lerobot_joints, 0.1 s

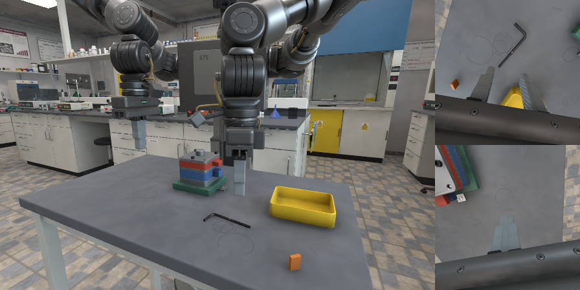R joints 117 9 -126 102 -54 20 -79, 516 -106 142, 0 1 -100, 98 -18 0, 0. L joints 107 14 -126 87 -59 18 -99, 577 163 88, 0 0 -100, -99 -15 0, 42. Torso joints 757. Camera 987 234 267, -94 -27 -23, -27 96 0
{"right_j1.pos": 117.2, "right_j2.pos": 9.3, "right_j3.pos": -125.9, "right_j4.pos": 101.9, "right_j5.pos": -54.2, "right_j6.pos": 20.0, "right_j7.pos": -79.4, "right_grip.pos": 0, "left_j1.pos": 107.1, "left_j2.pos": 13.8, "left_j3.pos": -126.1, "left_j4.pos": 87.2, "left_j5.pos": -58.9, "left_j6.pos": 18.0, "left_j7.pos": -98.6, "left_grip.pos": 38, "t1.pos": 757.1}

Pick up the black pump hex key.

{"right_j1.pos": 117.2, "right_j2.pos": 9.4, "right_j3.pos": -125.9, "right_j4.pos": 101.9, "right_j5.pos": -54.2, "right_j6.pos": 20.0, "right_j7.pos": -79.4, "right_grip.pos": 0, "left_j1.pos": 106.4, "left_j2.pos": 12.8, "left_j3.pos": -126.8, "left_j4.pos": 86.8, "left_j5.pos": -57.8, "left_j6.pos": 17.6, "left_j7.pos": -107.4, "left_grip.pos": 38, "t1.pos": 757.4}
